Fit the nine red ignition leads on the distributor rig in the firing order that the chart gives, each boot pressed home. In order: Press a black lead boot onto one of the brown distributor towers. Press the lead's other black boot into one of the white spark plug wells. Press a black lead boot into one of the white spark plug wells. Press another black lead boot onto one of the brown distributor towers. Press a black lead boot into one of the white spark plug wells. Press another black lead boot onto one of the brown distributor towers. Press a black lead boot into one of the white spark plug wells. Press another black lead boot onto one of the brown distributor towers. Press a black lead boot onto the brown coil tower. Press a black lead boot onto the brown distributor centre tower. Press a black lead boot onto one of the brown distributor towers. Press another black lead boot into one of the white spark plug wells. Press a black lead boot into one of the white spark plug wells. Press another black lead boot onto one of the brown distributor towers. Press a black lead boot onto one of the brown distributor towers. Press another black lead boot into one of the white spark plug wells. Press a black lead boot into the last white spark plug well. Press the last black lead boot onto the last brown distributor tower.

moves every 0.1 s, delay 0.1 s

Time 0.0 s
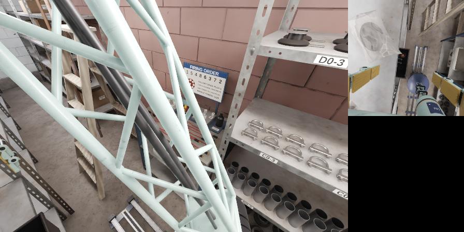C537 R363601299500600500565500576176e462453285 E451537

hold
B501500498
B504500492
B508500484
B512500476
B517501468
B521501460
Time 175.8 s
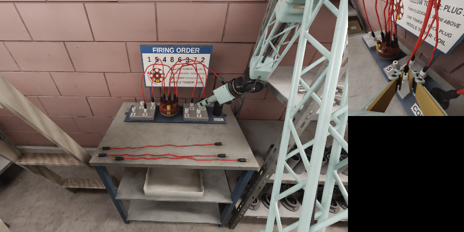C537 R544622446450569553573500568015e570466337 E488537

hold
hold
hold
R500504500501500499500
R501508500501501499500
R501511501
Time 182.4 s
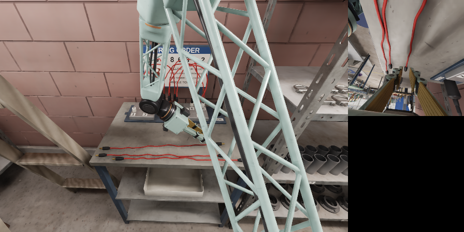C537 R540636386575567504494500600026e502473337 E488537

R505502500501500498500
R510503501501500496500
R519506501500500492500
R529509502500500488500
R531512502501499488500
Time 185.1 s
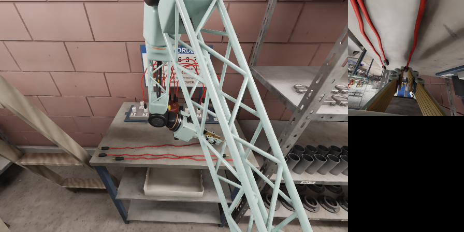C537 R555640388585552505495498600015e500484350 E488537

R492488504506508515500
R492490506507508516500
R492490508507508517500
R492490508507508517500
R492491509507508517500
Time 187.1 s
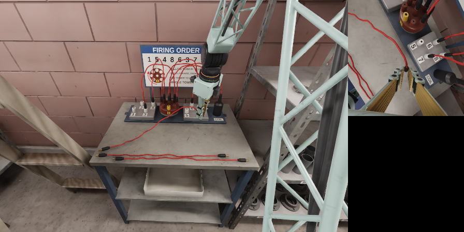C537 R537620418497598521564486575015e545454316 E488537

R493495526508507515500
R493495526507507515500
R493496527507506514500
R489498531507505513500
R485500532506505510500
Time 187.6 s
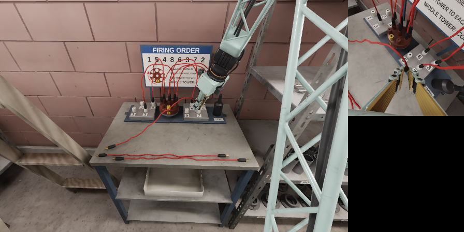C537 R534617430478592533575495566015e551456320 E488537

R482503531504503507500
R481507525
R484509520
R489508512
R494506507
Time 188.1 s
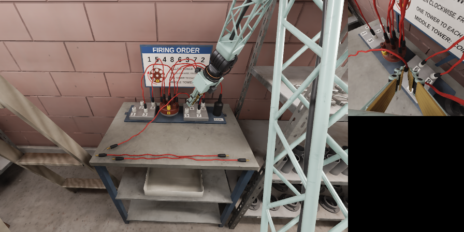C537 R526619446469587539579500562015e551461330 E488537

hold
R498502500
hold
hold
hold
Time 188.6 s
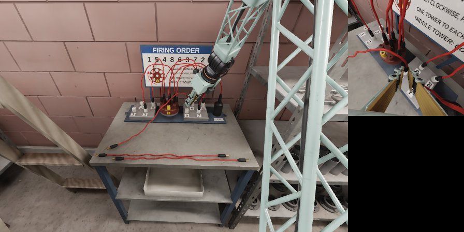C537 R524621447469586540579500562015e550462332 E488537

hold
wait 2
R500505500
R500509499501501500500
R500512500
R500510500
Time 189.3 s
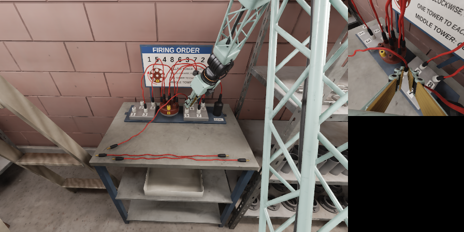C537 R524623447469586541579499561015e550463334 E488537

R499507500
hold
hold
R501501500499500499500
R501502500
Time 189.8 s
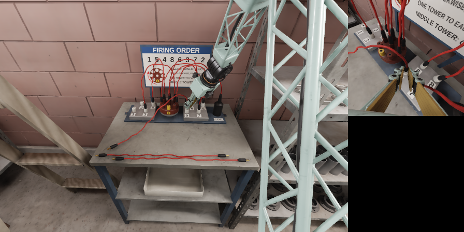C537 R524625447469586541579499561015e550464335 E488537

R501507500
R501512499
R501516500
R501515500
R500515500
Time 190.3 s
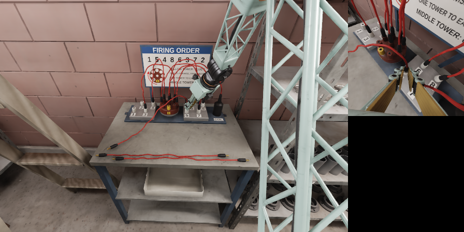C537 R524628448469585542579499561015e550465337 E488537

R501510500
R500504500
R500499500
R500498499
hold
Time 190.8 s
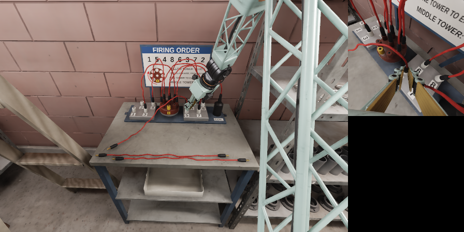C537 R524628447470586540579499561015e550465337 E488537

hold
R501499500499500500510
hold
R502498498
R504496495501500500500
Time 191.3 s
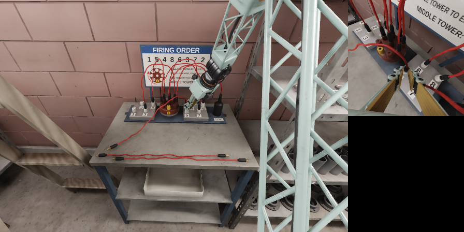C537 R524628447470587540579499561025e549465337 E488537

R508492489
R511487482500500500500
R511484473498502501500
R507487466496503501500
R495491462493506501500
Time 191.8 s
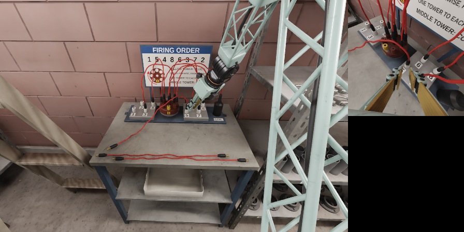C537 R529623438470586540580500560025e551460329 E488537

R482495459489509501500
R473498459487511501500
R471499463486511501500
R469500464486511502500
R467500464485512502500
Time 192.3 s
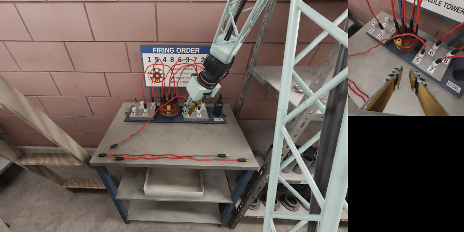C537 R520620420473591531588510545025e546454316 E488537

R466501465485513502500
R465502468484513503500
R466502470484512503500
R466501473485512503500
R466502475485512503500
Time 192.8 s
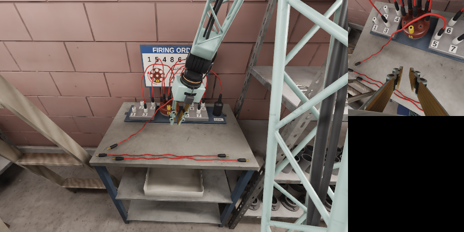C537 R501620401476596513596522517025e538452311 E488537

R466503477485513504500
R466504480485513504500
R466504482485512504500
R466505485484512504500
R466506488485513504500
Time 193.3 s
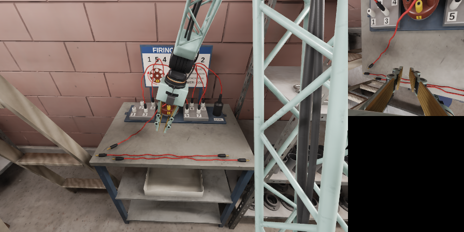C537 R485622391474596497596526491025e531455315 E488537

R467507491485513504500
R467506493485513504500
R467507495485513504500
R466508497486513504500
R466509500486513504500
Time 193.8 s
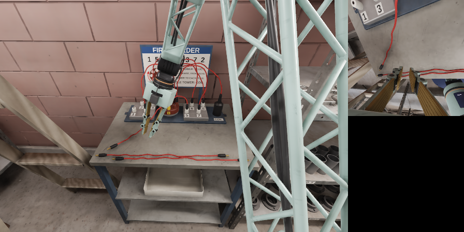C537 R466625386466592479588523459025e523461326 E488537

R467509503486514504500
R467510506486514504500
R467511508486514504500
R467511511486514504500
R467511513486514504500
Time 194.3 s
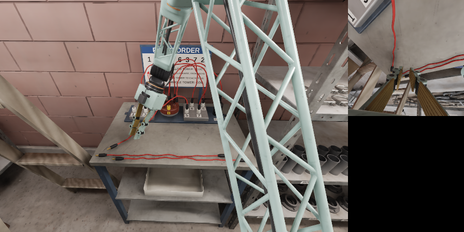C537 R449630388457584466575512434025e515471340 E488537

R469511514487513505500
R471511514489512504500
R478509512492510504500
R486506508495507503500
R494503505497504502500
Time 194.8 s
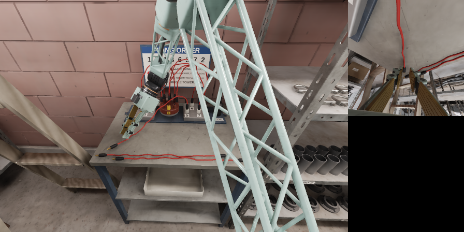C537 R436635394447575460560500420025e510483354 E488537

hold
hold
R499500500
hold
hold
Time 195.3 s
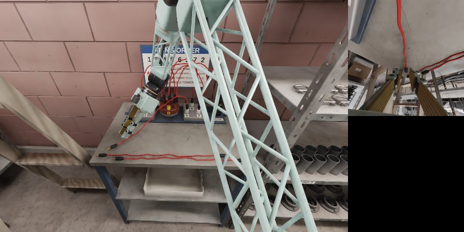C537 R435635395445573460558500419025e509485356 E488537

R496501497499499502500
R491503493497498504500
R483508487494496508500
R477510483492495510500
R476514483492495510500
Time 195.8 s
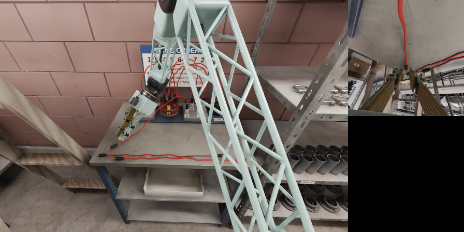C537 R430637391442567454562500421025e507488359 E488537

R480514485494496509500
R487515490496498506500
R493513494
R497509497
R499506499
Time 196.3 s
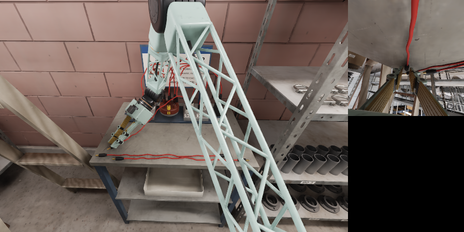C537 R422644386438557446566500424025e501499367 E488537

hold
hold
hold
R500500500500500500475
hold
hold
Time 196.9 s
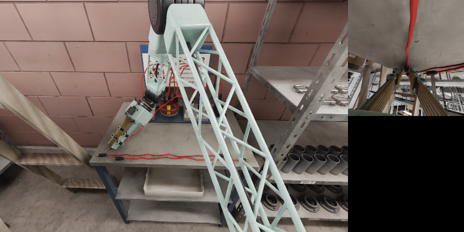C537 R422645385438557446565500424023e501500368 E488537

hold
hold
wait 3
R501496501
R502491502
R503482503502500499500
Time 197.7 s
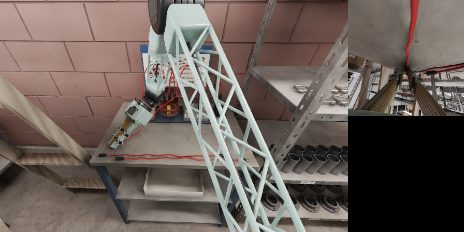C537 R422645385438557446565500424015e501500368 E488537

R504475503505500497500
R504471502509499494500
R502470502512500492500
R502472501515500490500
R502474501516500489500
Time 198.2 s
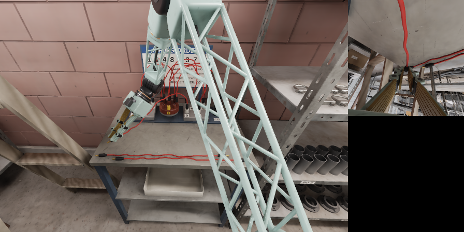C537 R423632387441566453565504424015e504487356 E488537

R503477501517500489500
R503480503517500488500
R505480503517500489500
R505481503517500489500
R506482503517500489500
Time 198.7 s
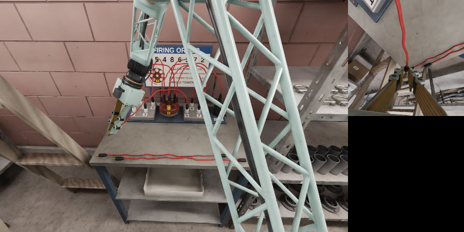C537 R425620388455586475567514427015e505469332 E488537

R507484504517500488500
R509485505517500488500
R510486505517500488500
R511486507517500488500
R512488508517499487500
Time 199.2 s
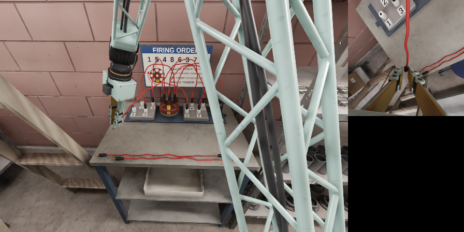C537 R429613390470595499570522432015e507458312 E488537

R514489509516499487500
R516490511516499486500
R520491513515499486500
R522493516515498486500
R525494519515497485500
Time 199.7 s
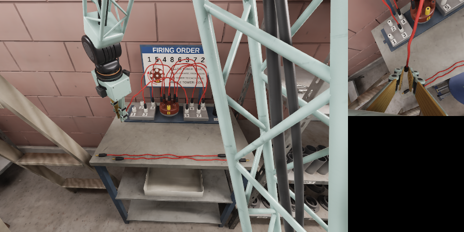C537 R437606395492596528577524441015e506454301 E488537

R529495523514497485500
R533497528513497484500
R537500532511496484500
R539502535509495485500
R540504538507495487500
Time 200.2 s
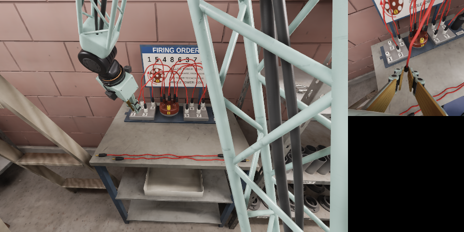C537 R453604408511587548586516451015e505455301 E488537

R539506539504495489500
R538507540502495490500
R535507540501495492500
R531508540501496495500
R525509539501498497500
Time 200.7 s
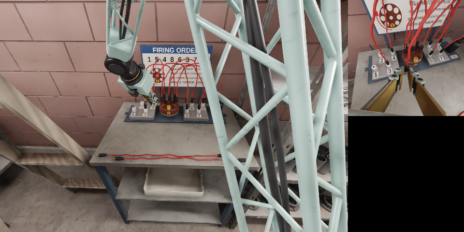C537 R470606426520583553592504460015e506458312 E488537

R519509534501499498500
R513509526
R509508519
R505506511
R502505505
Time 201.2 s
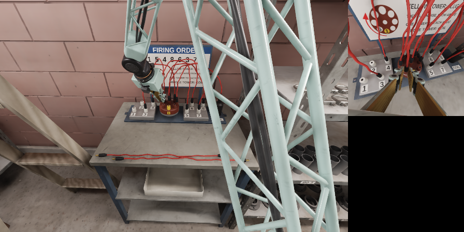C537 R481611444521582553593500463015e507463323 E488537

hold
R500501500
hold
hold
hold
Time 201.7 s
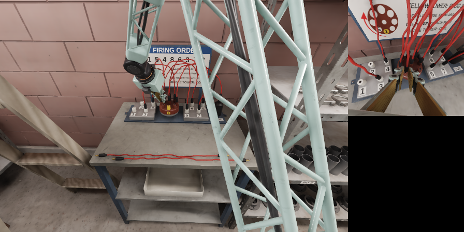C537 R481612445522581554593500463015e507464324 E488537

hold
hold
R500504500
R500509500
R500512501
R500511501
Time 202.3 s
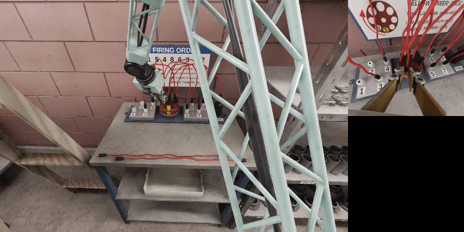C537 R481614445522581554593500463015e507464325 E488537

R500507500
hold
hold
hold
R500507500
